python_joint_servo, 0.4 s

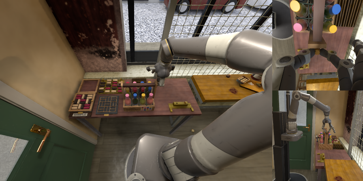R joints 56 20 80 115 -44 68 3, 512 97 1130, 10 2 -100, 97 21 10, 9, tips 0 -18 174, 30 98 175, 0 14 177, -30 95 176. Torso joints 803. Base. Camera 12 170 1664, 59 11 -80, 18 -98 0
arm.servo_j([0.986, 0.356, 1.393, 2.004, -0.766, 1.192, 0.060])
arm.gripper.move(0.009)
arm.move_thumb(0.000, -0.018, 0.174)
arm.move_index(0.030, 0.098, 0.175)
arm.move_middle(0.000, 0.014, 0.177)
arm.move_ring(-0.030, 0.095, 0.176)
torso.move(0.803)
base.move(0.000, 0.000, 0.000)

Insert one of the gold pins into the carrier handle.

arm.servo_j([0.977, 0.361, 1.382, 2.021, -0.769, 1.159, 0.081])
arm.gripper.move(0.000)
arm.move_thumb(0.000, 0.007, 0.162)
arm.move_middle(0.000, -0.024, 0.154)
